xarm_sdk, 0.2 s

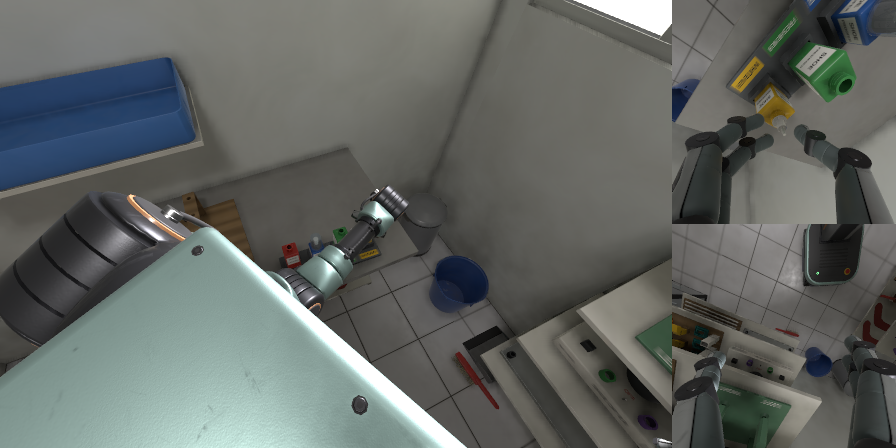R 376 -404 368, 0 0 -100, 0 100 0, 126, tips 0 -75 146, 12 74 147, -12 74 147. L 556 298 143, 21 34 -92, -24 93 29, 27, tips 0 20 146, 12 -29 147, -12 -19 144. Base. Head 40 55. Camera 109 45 875, 44 37 -82, 64 -77 0
right.set_servo_cartesian([375.5, -404.2, 367.5, 179.9, -0.2, -180.0])
right.set_gripper_position(850)
right.move_thumb(0.0, -74.9, 145.6)
right.move_index(11.5, 73.7, 146.7)
right.move_middle(-11.5, 73.7, 146.7)
left.set_servo_cartesian([556.3, 297.7, 142.6, 162.4, 16.1, -170.2])
left.set_gripper_position(179)
left.move_thumb(0.0, 19.7, 145.8)
left.move_index(11.5, -29.4, 146.7)
left.move_middle(-11.5, -18.5, 144.0)
base.move(0.0, 0.0, 0.0)
head.move(39.9, 55.1)

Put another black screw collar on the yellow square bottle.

right.set_servo_cartesian([375.2, -404.5, 367.5, 179.9, -0.2, -180.0])
right.move_index(11.5, 73.6, 146.8)
right.move_middle(-11.5, 73.6, 146.8)
left.set_servo_cartesian([534.4, 313.0, 159.6, 166.3, 16.6, -164.9])
left.set_gripper_position(257)
left.move_thumb(0.0, 27.8, 145.2)
left.move_index(11.5, -29.8, 146.7)
left.move_middle(-11.5, -25.0, 146.0)
base.move(0.0, -0.1, 0.0)
head.move(39.8, 55.1)
